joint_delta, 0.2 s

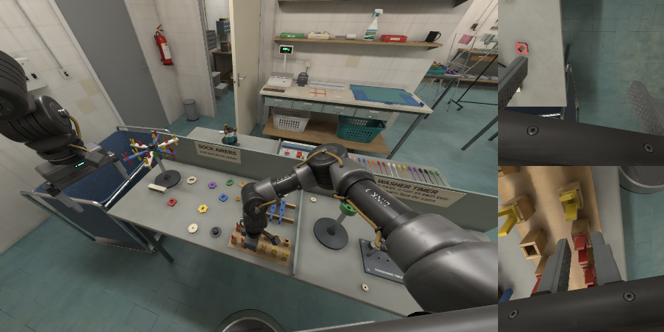R joints 78 4 -118 97 -63 -16 116, 409 -55 919, 0 0 -100, -92 39 -1, 24. L joints 135 47 -126 119 -76 25 -151, 449 353 1270, 0 0 -100, -81 59 0, 110. Torso joints 922. Base. Camera 133 -8 1623, 72 -7 -69, -10 -99 0

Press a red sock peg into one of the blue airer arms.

R500500500501500499500479 B500500500
